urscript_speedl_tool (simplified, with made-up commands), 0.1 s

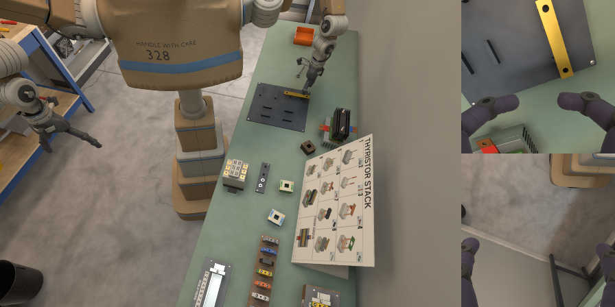R -490 628 404, 0 100 0, 99 0 12, 126, tips 0 -74 146, 0 74 147. L 353 815 837, -1 100 0, 57 1 82, 37, tips 0 27 130, 0 -27 131. Base. Camera 918, 0 86 52, 100 1 0

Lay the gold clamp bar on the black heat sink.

right: speedl(in_tool([0.000, 0.000, 0.000, 0.00, 0.00, 0.00]), a=5)
right: rq_move(0)
right: set_thumb([0.000, 0.000, 0.000])
right: set_index([0.000, 0.000, 0.000])
left: speedl(in_tool([0.086, 0.050, 0.055, 0.04, 0.00, -0.58]), a=5)
left: rq_move(178)
left: set_thumb([0.000, 0.000, 0.000])
left: set_index([0.000, 0.000, 0.000])
set_base([0.000, 0.000, 0.00])
